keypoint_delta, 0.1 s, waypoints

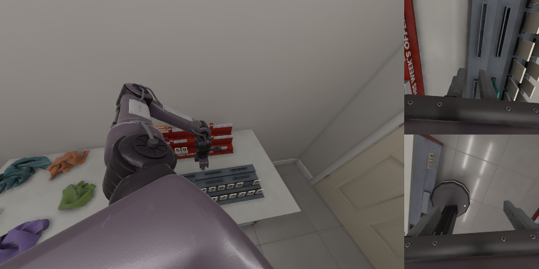R 463 396 -161, 0 100 0, 55 0 -84, 110. L 2 707 413, 0 100 1, 15 1 -99, 24. Base. Head 57 46. Camera 840, 0 73 69, 100 0 0

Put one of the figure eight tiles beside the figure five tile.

R500500500501499500501499500 L530500471499500498501500498 B500500499 E500500
